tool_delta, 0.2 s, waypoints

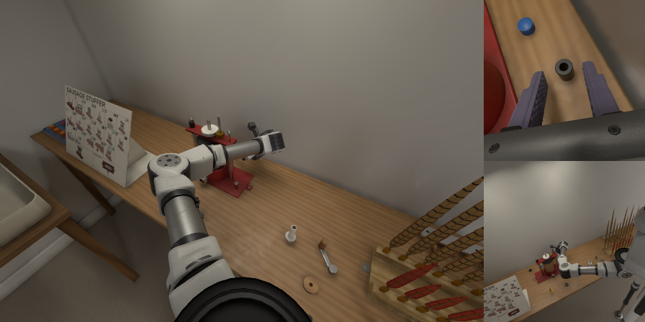R -6 580 642, -52 67 53, 71 -1 70, 38. Base. Camera 620, 0 70 71, 100 0 0

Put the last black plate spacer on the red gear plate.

R500500516500500500500 B500500500
